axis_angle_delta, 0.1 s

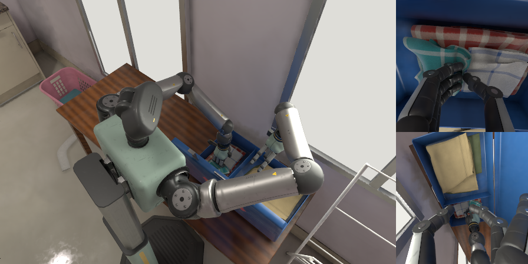R 541 -218 360, 0 6 -100, -100 1 1, 28, tips 0 -24 145, 23 102 129, 0 22 146, -23 102 129. L 495 24 44, 0 -1 -100, 99 14 0, 0, tips 0 11 145, 23 -6 146, 0 -7 146, -23 -6 145. Base. Camera -145 -546 1452, 38 46 -80, 77 -64 0

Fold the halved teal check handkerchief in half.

right position: 0.0 0.2 -0.3; rotation: 0.99 0.16 0.00 0.8; gripper: 4.1; thumb: 0.0 -0.8 0.0; index: 0.0 0.0 0.0; middle: 0.0 0.8 0.0; ring: 0.0 0.0 0.0
left position: -0.3 0.0 0.4; thumb: 0.0 -0.3 -0.1; index: 0.0 0.0 0.0; middle: 0.0 0.4 -0.2; ring: 0.0 -0.1 0.1
base: 0.0 0.0 0.0
